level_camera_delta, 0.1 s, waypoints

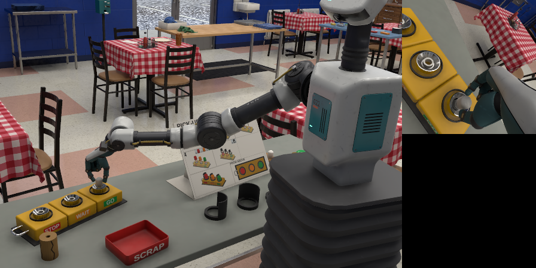R -338 756 1439, 6 100 -1, -95 6 31, 18, tips 13 23 125, 17 67 126, 7 45 69, -10 42 61, -22 41 56. Base. Camera 854, 2 37 93, 100 -4 0

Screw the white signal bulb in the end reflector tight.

R500500500500500500492t486507500i514493500m500500500l500500500 B500500500
